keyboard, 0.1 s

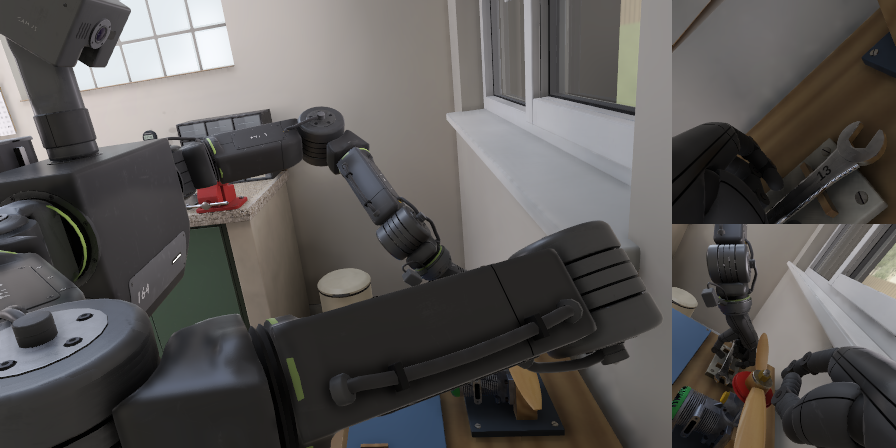R 150 287 403, -1 95 32, 34 -30 89, 0, tips 27 65 79, 24 92 102, 4 34 54, -8 32 49, -18 31 46. L 166 443 684, 0 100 0, -99 0 13, 15, tips 14 -20 90, 14 -58 91, 5 -37 62, -9 -34 56, -18 -33 50. Base. Camera 448, -5 31 95, 99 15 0

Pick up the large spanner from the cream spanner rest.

L> x7 thumb 0 -3 0 index 0 3 0
